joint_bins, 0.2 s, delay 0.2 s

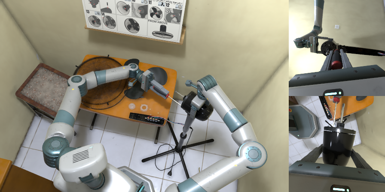R joints 105 38 -97 97 -79 92 -18, 625 -214 983, 1 -3 -100, 97 -23 1, 108. L joints 67 30 -84 70 -7 64 -2, 642 -13 925, -22 -97 7, -25 -1 -97, 30. Torso joints 626. Base. Camera 29 -257 2259, 37 23 -90, 48 -88 -3

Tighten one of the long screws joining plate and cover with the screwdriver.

128 128 128 128 128 128 128 195 140 127 105 129 149 129 200 0 127 128 128 128
